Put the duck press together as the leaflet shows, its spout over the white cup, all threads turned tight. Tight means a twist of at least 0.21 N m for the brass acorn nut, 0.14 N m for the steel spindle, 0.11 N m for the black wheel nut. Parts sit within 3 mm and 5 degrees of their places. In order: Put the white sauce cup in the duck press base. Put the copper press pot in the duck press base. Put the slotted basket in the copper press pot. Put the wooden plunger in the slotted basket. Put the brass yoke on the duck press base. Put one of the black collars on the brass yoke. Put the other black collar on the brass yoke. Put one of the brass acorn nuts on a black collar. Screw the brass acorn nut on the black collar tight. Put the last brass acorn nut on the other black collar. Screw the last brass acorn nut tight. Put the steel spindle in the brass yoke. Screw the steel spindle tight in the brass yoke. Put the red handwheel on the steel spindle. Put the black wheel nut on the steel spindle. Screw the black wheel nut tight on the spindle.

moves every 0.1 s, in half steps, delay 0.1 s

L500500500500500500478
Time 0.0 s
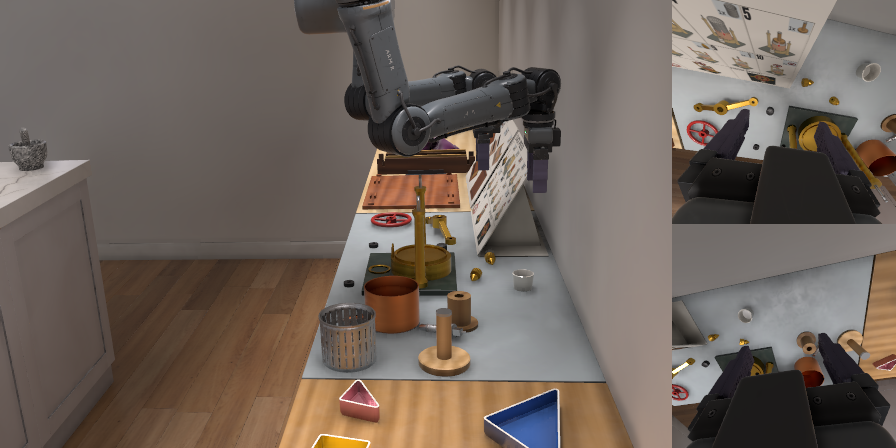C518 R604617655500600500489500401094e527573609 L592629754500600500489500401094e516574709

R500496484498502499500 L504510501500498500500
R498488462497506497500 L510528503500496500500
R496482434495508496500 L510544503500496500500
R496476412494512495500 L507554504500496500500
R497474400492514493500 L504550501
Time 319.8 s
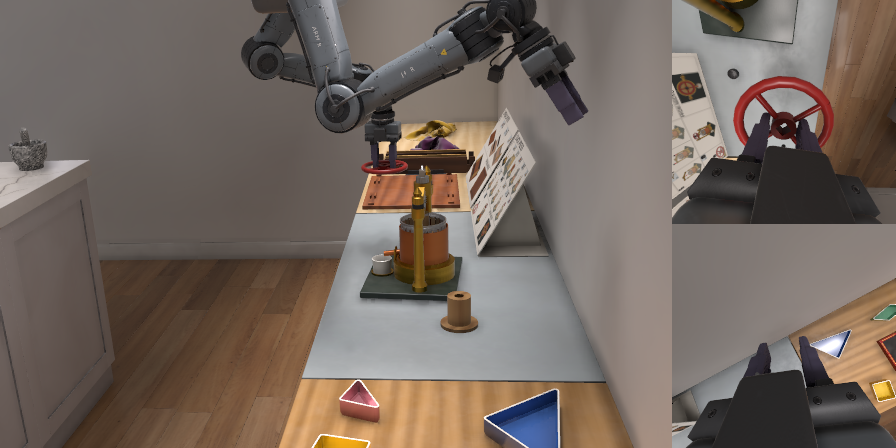C518 R603566577549584477458500409043e502563621 L529631772500600501406500534038e449550755

L546452413500530500500
L546454413500530500500
L543456410499530502500
L540458408499530502500
L534460402498530499500
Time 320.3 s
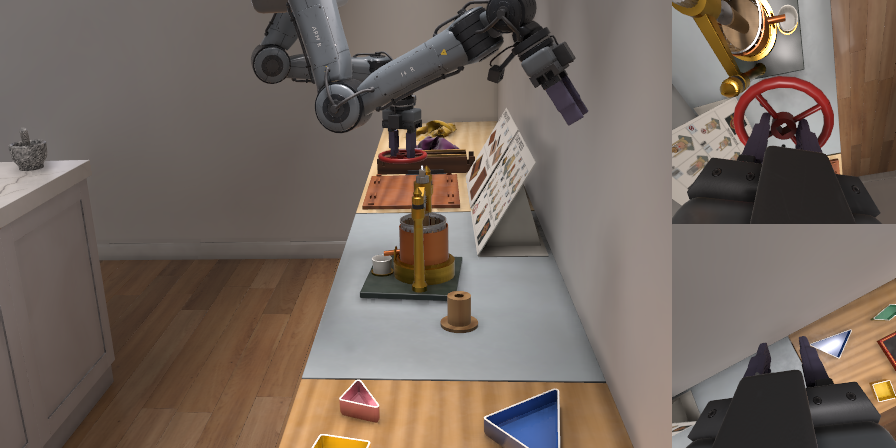C518 R603566577549584477458500409043e502563621 L541619747500600501419499559038e457554750

L526464402500530500500
L521470399500530500500
L519474395498528499500
L512482400499526502500
L507492409499526502500
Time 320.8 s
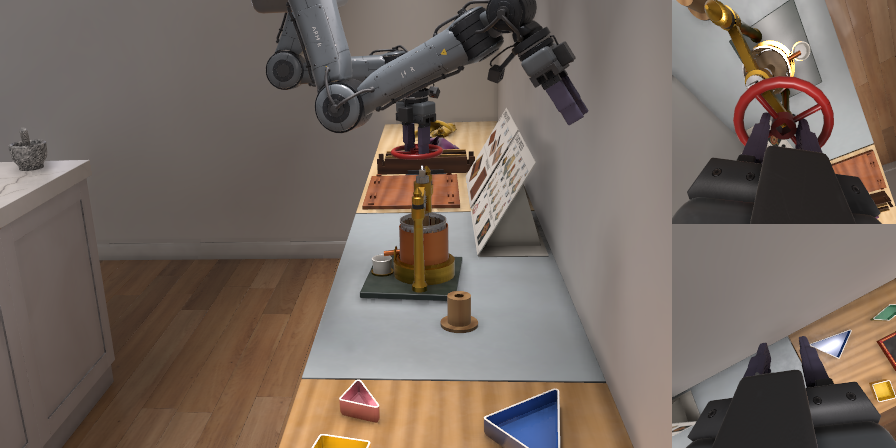C518 R603567577549584477458500409043e502563621 L546612722501600501437499578038e465558750

L503502434498520499500
L500510466500512500500
L499508489
L500502494
hold
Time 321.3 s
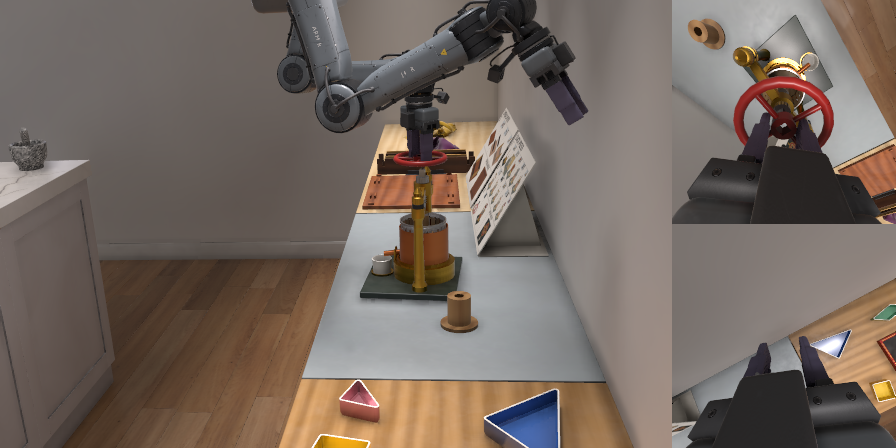C518 R603567577549584477458500409043e502563621 L546613710500600501447499585038e473561750

hold
L503498500
L506500500497500500500
L507502501
L504506501
L503506500
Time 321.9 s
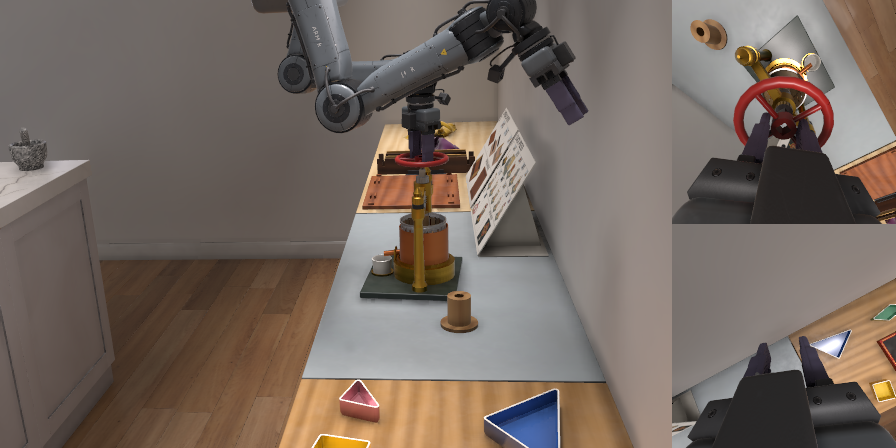C518 R603567577549584477458500409043e502563621 L547614710500600500447500585038e474561750

L500506500
L500508500
L500508500
L500506500
L500506500
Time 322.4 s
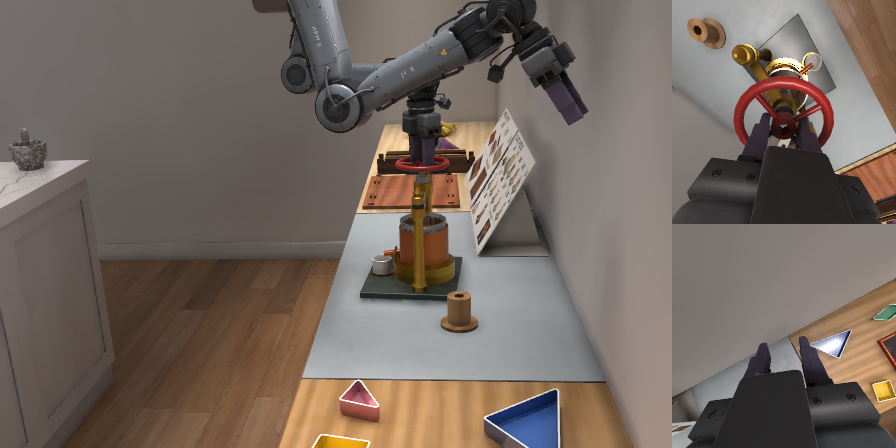C518 R603567578549584477458500409043e502563621 L547617710500600500447500585038e475562753

L500506500
L500508500
L500508500
L502506501
L500506500
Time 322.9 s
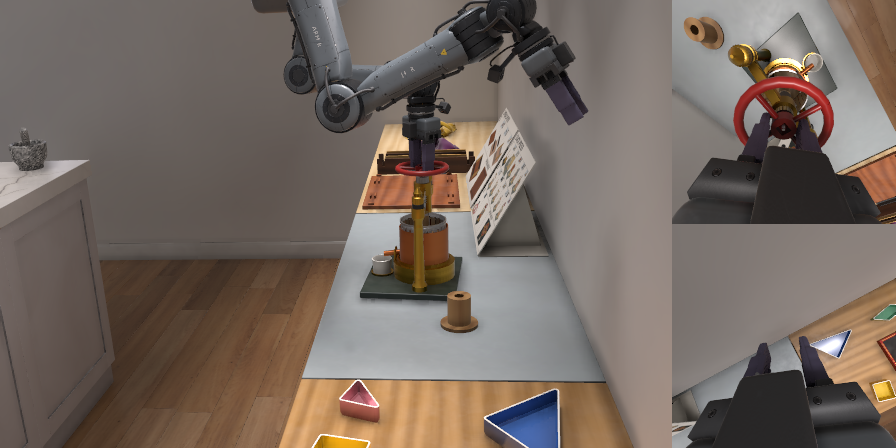C518 R603567577549584477458500409043e502563621 L547620710500600500447500585038e477563756

L500508500
L500510500500500500514
hold
hold
hold
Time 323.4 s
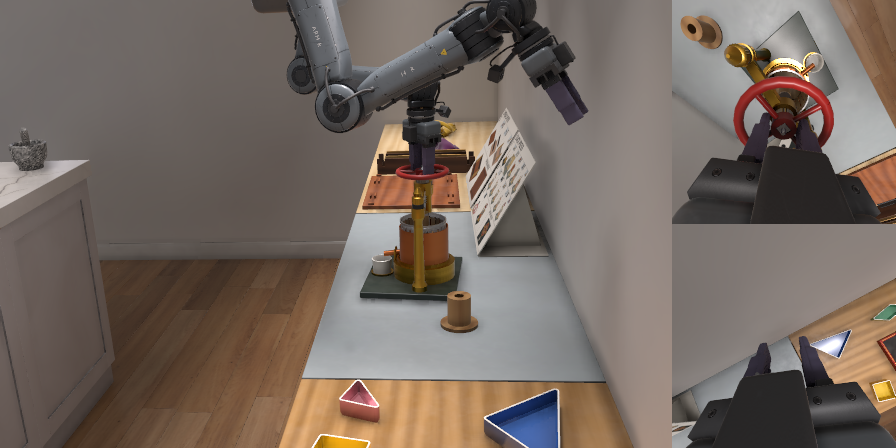C518 R603566577549584477458500409043e502563621 L547622710500600500447500585040e479563758

hold
hold
hold
hold
L501476498
L504454501500498500497
